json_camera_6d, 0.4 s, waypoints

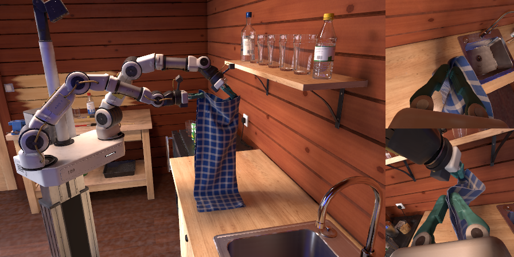R 33 -147 1257, 96 -11 24, 26 27 -93, 2. L 180 -149 1267, 69 72 -1, -33 31 -89, 2. Camera 1678, -3 -95 -32
{"right": {"position": [0.033, -0.147, 1.257], "rotation": [-0.037, -0.958, -0.284, 0.262, 0.265, -0.928], "gripper": 0.002}, "left": {"position": [0.180, -0.149, 1.267], "rotation": [0.639, -0.621, -0.453, -0.333, 0.308, -0.891], "gripper": 0.002}}

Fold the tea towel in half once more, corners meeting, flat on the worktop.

{"right": {"position": [0.033, -0.102, 1.326], "rotation": [-0.021, -0.946, -0.324, 0.330, 0.300, -0.895], "gripper": 0.000}, "left": {"position": [0.182, -0.103, 1.337], "rotation": [0.721, -0.538, -0.437, -0.312, 0.310, -0.898], "gripper": 0.000}}
